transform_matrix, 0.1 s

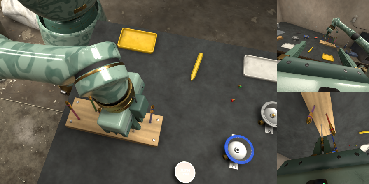R 736 -148 111, 23 16 -96, -58 81 -1, 7. L 454 259 241, 67 -74 -10, -74 -67 6, 110. Camera 861 -238 627, -32 24 -92, 60 80 0
right matrix: -0.781 -0.580 0.232 0.736 -0.559 0.815 0.157 -0.148 -0.280 -0.007 -0.960 0.111; gripper: 0.007
left matrix: 0.113 -0.736 0.668 0.454 -0.032 -0.674 -0.738 0.259 0.993 0.062 -0.099 0.241; gripper: 0.110

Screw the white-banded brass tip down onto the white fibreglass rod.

right matrix: -0.956 -0.076 0.282 0.737 -0.072 0.997 0.024 -0.151 -0.283 0.002 -0.959 0.111; gripper: 0.004
left matrix: 0.113 -0.736 0.668 0.455 -0.032 -0.674 -0.738 0.259 0.993 0.063 -0.100 0.241
